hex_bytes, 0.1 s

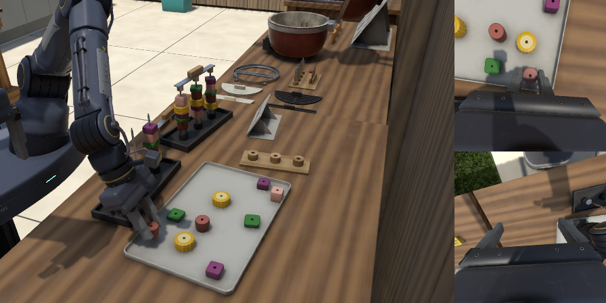R -375 375 540, 0 100 0, 48 0 88, 110. L -157 586 636, 39 91 -15, -35 0 -94, 29. Base. Camera 627, 0 54 84, 100 0 0

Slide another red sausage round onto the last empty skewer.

8008008008008008000007F77AB6B5800800800C33800800800
